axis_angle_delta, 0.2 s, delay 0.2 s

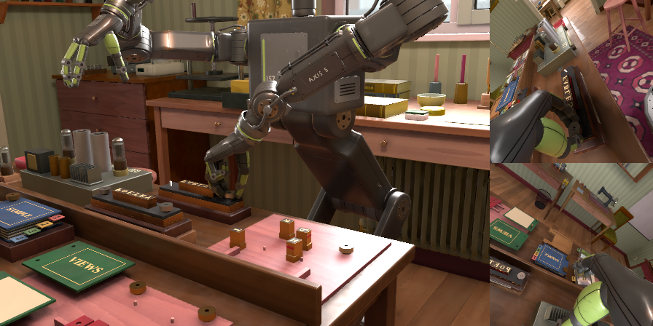R 562 -104 289, 0 0 -100, 100 0 0, 96, tips 15 -12 123, 21 106 124, 4 106 125, -13 107 122, -28 104 102. L 413 136 54, 0 0 -100, -32 95 0, 18, tips 16 -31 125, 24 -64 125, 6 -63 125, -10 -43 56, -22 -42 51. Base. Camera 1055 902 375, -65 -72 -25, -74 67 -3

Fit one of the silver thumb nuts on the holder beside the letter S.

right position: 0.0 0.0 0.0
left position: 0.0 0.1 0.0; rotation: 0.00 0.00 -1.00 28.1; gripper: 0.3; thumb: 0.0 -1.0 -0.3; index: -0.1 0.7 -0.2; middle: 0.0 0.5 -0.2; ring: 0.0 0.0 0.0; little: 0.0 0.0 0.0
base: 0.0 0.0 0.0
